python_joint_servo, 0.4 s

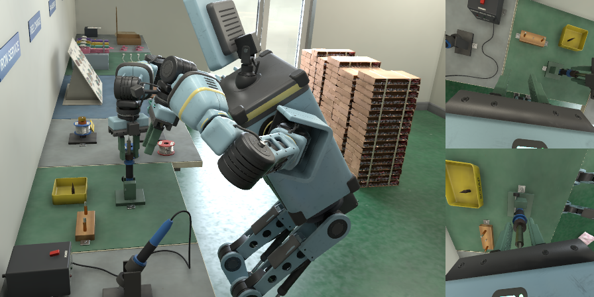R joints 138 4 -93 80 -74 91 -34, 507 43 153, 0 1 -100, -94 -33 0, 32. L joints 139 55 -70 120 -84 105 65, 467 255 264, 36 0 -93, 1 -100 0, 38. Torso joints 323. Base. Camera 567 1409 728, -23 -90 -37, -97 23 6
right.servo_j([2.414, 0.076, -1.617, 1.388, -1.297, 1.590, -0.600])
right.gripper.move(0.032)
left.servo_j([2.420, 0.963, -1.219, 2.089, -1.474, 1.839, 1.142])
left.gripper.move(0.038)
torso.move(0.323)
base.move(0.000, 0.000, 0.000)

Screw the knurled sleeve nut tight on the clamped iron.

right.servo_j([2.373, 0.072, -1.564, 1.385, -1.349, 1.636, -1.489])
left.servo_j([2.419, 0.963, -1.220, 2.090, -1.475, 1.838, 1.143])
